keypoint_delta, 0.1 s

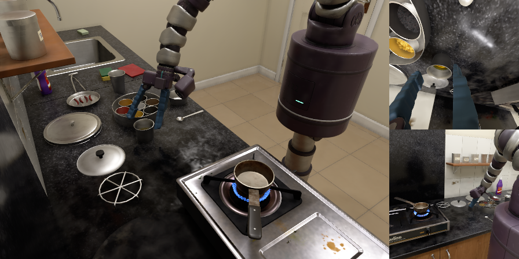R -138 573 819, -20 90 -39, 96 10 -28, 91. Camera 1485, 0 59 81, 100 0 0

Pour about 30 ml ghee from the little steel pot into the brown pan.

R495523493502498498492499501
